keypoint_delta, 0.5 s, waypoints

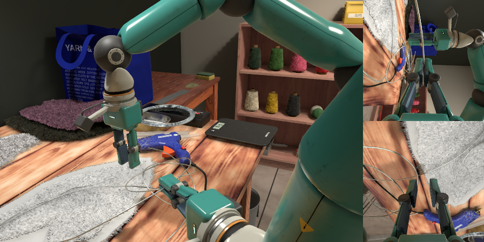R -127 328 597, 4 100 0, -79 3 61, 22. L -28 288 430, -55 0 83, 0 -100 0, 1. Camera 446, -1 37 93, 100 2 0

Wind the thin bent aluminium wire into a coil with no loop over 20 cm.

R490465511508499492493500505 L500500500500504500500495500
